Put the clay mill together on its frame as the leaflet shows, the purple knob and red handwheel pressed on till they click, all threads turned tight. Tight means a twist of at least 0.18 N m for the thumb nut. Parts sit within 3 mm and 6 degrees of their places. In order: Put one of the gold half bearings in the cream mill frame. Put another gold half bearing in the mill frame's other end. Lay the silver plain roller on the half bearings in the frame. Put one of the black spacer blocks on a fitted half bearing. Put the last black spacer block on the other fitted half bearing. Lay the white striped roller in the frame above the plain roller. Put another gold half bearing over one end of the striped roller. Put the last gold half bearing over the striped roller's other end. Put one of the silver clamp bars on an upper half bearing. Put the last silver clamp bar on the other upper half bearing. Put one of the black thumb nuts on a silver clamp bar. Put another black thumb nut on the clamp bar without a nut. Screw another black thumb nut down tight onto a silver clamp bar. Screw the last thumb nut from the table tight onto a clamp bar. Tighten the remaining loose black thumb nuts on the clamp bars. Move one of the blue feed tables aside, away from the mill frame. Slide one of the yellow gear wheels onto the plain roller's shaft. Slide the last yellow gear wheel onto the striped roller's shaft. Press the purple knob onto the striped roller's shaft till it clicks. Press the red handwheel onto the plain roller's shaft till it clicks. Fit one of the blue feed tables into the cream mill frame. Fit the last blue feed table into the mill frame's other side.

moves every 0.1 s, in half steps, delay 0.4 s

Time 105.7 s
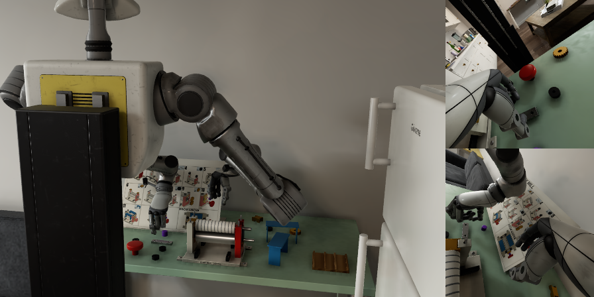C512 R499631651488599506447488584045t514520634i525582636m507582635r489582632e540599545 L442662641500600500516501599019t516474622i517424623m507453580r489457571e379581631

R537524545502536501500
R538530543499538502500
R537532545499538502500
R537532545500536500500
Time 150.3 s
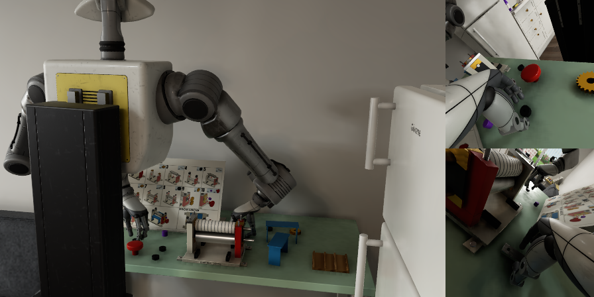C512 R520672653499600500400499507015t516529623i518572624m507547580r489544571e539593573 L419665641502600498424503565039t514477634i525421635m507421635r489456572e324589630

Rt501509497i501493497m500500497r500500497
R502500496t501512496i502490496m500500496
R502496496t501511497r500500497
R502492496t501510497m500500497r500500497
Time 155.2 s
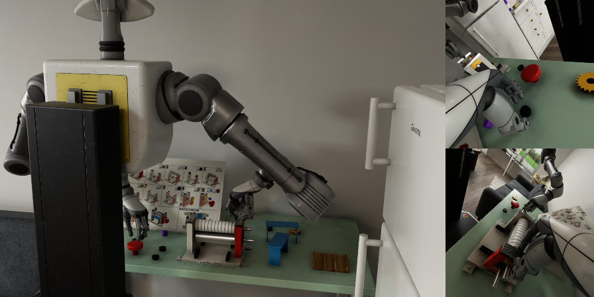C512 R516639616499600505403498524005t517536622i519566623m507548568r489546560e556587524 L419665641502600498424503565039t514477634i525421635m507421635r489456572e324589631

R497504496
R499504497
R498502499
hold
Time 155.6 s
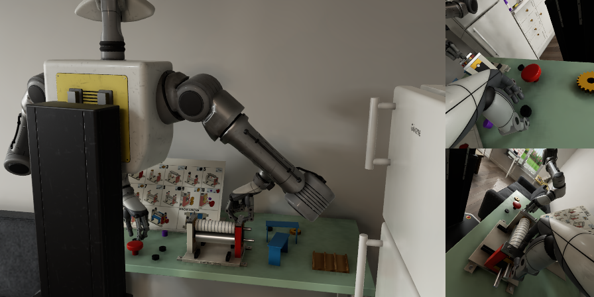C512 R516641616498600503402497522006t517535622i519566623m507548568r489546560e555588527 L419665641502600498424503565039t514477634i525421635m507421635r489456572e324589631

hold
hold
hold
L498508499m500501500
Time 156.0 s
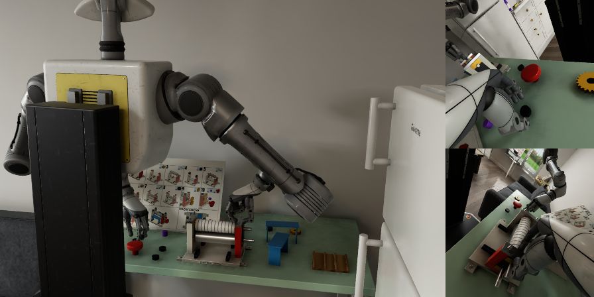C512 R516641616498600503402497522006t517535622i519566623m507548568r489546560e555589526 L419665641502600498424503565039t514477634i525421635m507421635r489456572e324589631

L498516499t501496500i500504500m500505500
L498518499t501493500i500507500m500508500
L498514499t502490500i500510500m500510500
L498506499t501491501i500510500m500510500
L498502499t501493501i500504500m500505500
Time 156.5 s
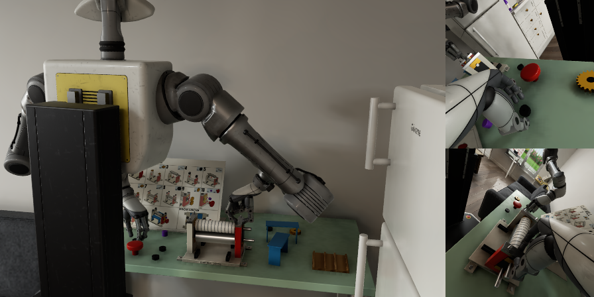C512 R516641616498600503402497522006t517535622i519566623m507548568r489546560e555589526 L419666641502600498424503565039t514477634i525421635m507422635r489456572e324589630

Lt499503500i500501500m500499500
Lt501493497i500503499m500504498r500500499
Lt501486495i499506498m499508497r500500497
Lt502480493i499509497m499511495
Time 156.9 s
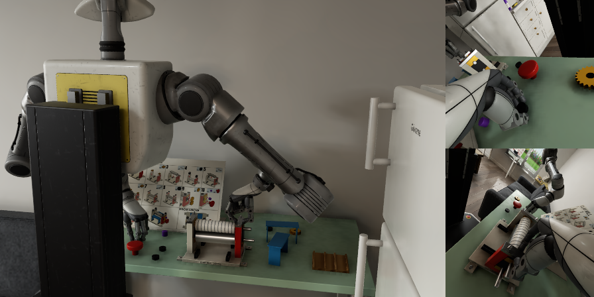C512 R516641616498600503402497522006t517535622i519566623m507548568r489546560e555589526 L419669641503600498424503565020t515468635i525432635m507432636r489456572e325590630

Rt501507498i501493497 L499494497t502481494m499510496r500500497
Rt500503499i500497499 L502478496t501482494m500510496r500500497
Rt500499500i500501500 L508460498t501482494r500500497
L526446494498494499500t501482494r500500497
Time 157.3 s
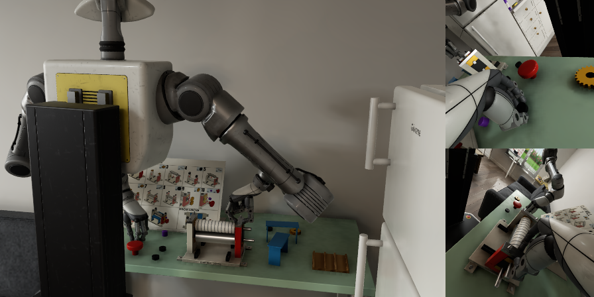C512 R516641616498600503402497522006t517535622i519566623m507548568r489546560e555589526 L419669642502600498424503565018t516467634i525433635m507433635r489456570e325590630

R499494497t500499500 L547438489498486499500t501482494r500499497
R501484498i500501500 L560436485500484500500t501482494r500499497
R503476499498500499500t500497500i500503500 L566434483500482500500t501482494r500499497
R516472504t499493500i499507500m500499504r500499503 L569434482501482498500t501482494e538524502
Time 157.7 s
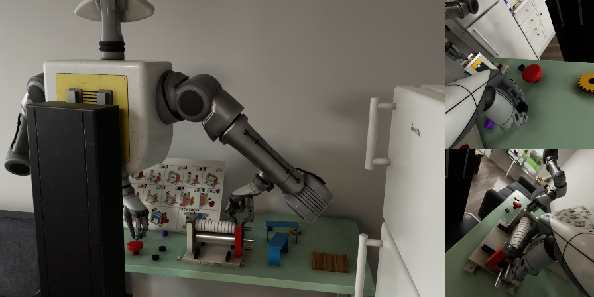C512 R516641616498600503402497522008t517534622i519568623m507548568r489546560e555589526 L422662641503600498423503564017t516466634i526433635m507433635r489456565e325589631

R534472509i499505500m500499507r500498506 L569436482501482498500t501482494r500499498e545528501
R555470516i499503500m500498508r500497507 L571440482500480500500t501482494
R573474521498500499500m500500507r500499506 L576444482500480500500t501482494r499499499
R581488523m500501505r500500505 L580454482500478500500t501482494i498509497
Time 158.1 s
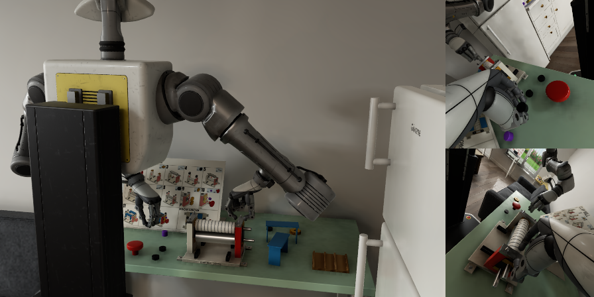C512 R516638616498600502402498522011t517532622i519570623m507548568r489546560e556588527 L434649638503600498416503554017t516466634i526433635m507433635r489455562e329591632

R583504524498500499500 L586462480501476498500t501482494r500499500
R578520524 L587468478501476498500t501482494
R569530519497500496500m500500501 L581472480501478498500t501482494
R553528515 L568478484501482498500t501482494e575526483
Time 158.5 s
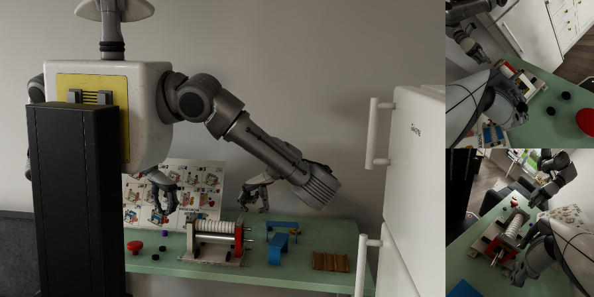C512 R530633620499600501402498522017t516527622i517574623m507546578r489543569e561582530 L450637635503600498409503541017t516466634i526433635m507433635r489454560e340597633

R539520512 L552488487501486498500t501482494
R520510506 L530500491501490498500t501482494
L514510494t501482494
Lt501482494
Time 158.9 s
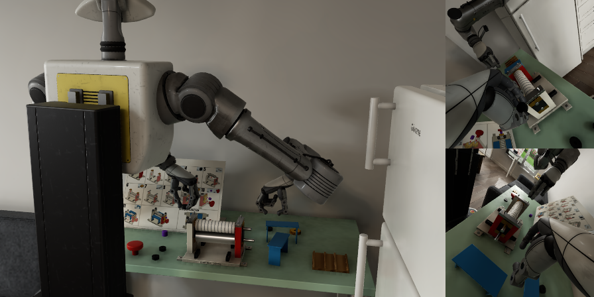C512 R546638625499600500402499521018t516527622i517574623m507547580r489544571e563580536 L469631631503600499403503525017t516467634i526433635m507433635r489453560e358604632

L499502497t501482494
Lt501482494
Lt501482494
Lt501482494
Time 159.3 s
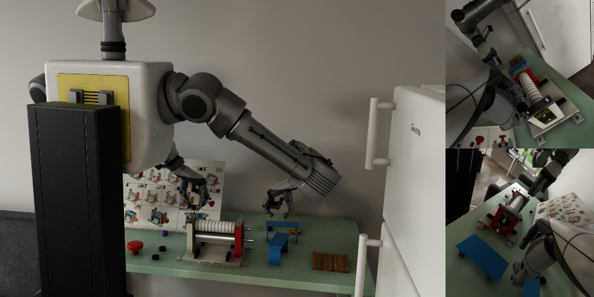C512 R550640626500600500402500521018t516527622i517574623m507547580r489544571e563579539 L475632630503600499402504519017t516467634i526433635m507433635r489453560e366607628

Lt501482494
R496496500 L496498500t501482494
Lt501482494
L496498500t501482494
R496498498 Lt501482494
Lt501482494
